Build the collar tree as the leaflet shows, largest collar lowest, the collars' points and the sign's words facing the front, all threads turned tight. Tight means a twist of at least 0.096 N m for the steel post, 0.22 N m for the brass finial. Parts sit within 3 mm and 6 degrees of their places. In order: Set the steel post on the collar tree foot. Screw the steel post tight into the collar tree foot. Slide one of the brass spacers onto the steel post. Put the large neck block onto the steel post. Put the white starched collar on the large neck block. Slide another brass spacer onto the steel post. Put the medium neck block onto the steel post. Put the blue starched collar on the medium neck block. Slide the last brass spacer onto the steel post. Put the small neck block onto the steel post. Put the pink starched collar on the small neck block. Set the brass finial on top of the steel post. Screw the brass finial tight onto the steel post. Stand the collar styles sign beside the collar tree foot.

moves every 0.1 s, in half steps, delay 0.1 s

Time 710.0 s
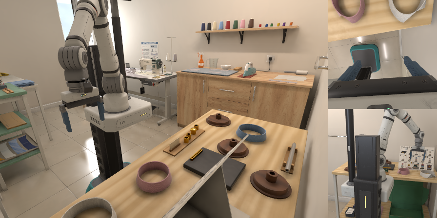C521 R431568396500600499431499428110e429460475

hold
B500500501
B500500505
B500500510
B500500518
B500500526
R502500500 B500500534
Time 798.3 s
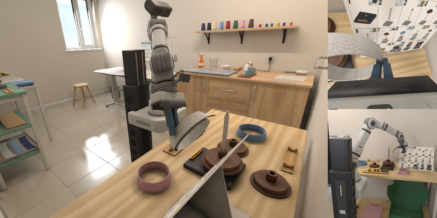C521 R510565372515585449433471432006e495488489

R528474517488434539500
R528474517488434539500
R528474517488434541500
R530472519488434541500
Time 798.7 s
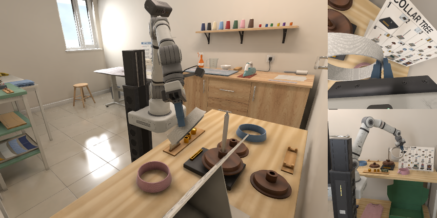C521 R516560376514584448483451415006e497486493

R532474519488434539500
R532474517488434539500
R534476518488434541500
R536476518488434541500
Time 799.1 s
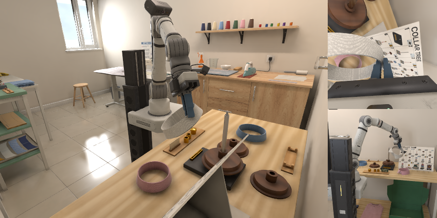C521 R523554380514584447539446425006e499484498

R538474518486434539500
R539476516486434539500
R543476516486434541500
R547476517486434541500
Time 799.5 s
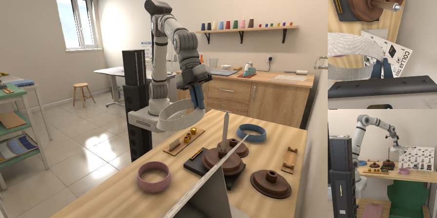C521 R531549383515583446583459461006e500482502

R553476517486434541500
R561476516488442537500
R581478518496474524500
R597482518503510508500
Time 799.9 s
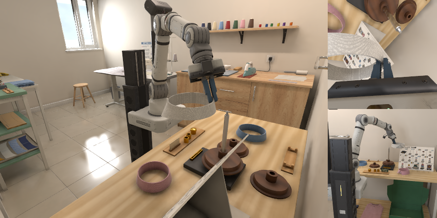C521 R543544387515582444599484504006e503481505

R601492510504538502500
R594502501500548502500
R585514496496544502500
R571524493494536501500
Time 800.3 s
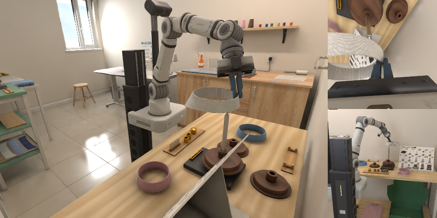C521 R563543389499583444596486478006e514485501

R549548495494522501500
R528574497
R512596499500502500500
R502608500
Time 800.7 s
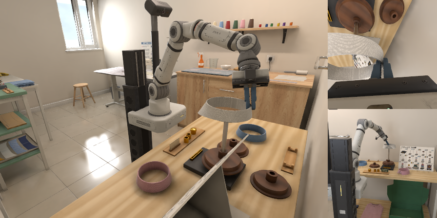C521 R573555388490581442593486465005e524491495

R500614500
R498614502
R498610502
R500604502
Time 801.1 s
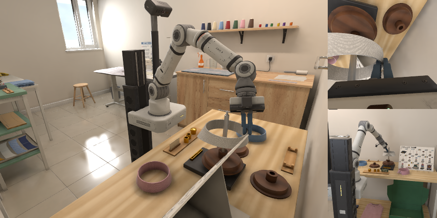C521 R573580388490581443593486465005e527495490

R500582504
R500556502
R498524502
R498508502
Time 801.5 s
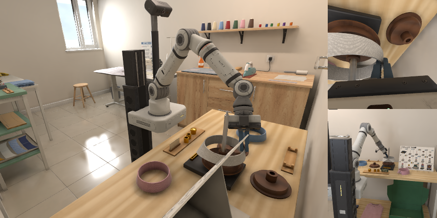C521 R573595388490581443593486465005e531500485

hold
R500498500
R500500500
R502510502498504500500
R502520502498506498500
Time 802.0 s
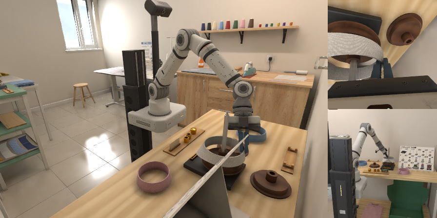C521 R573596388490581443593486465005e531500485

R502524502
R500522500
R500522502
R502520500
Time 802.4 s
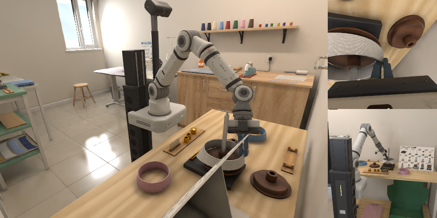C521 R573600388489581442591485462005e533502483

R500510500
R500502500
hold
hold
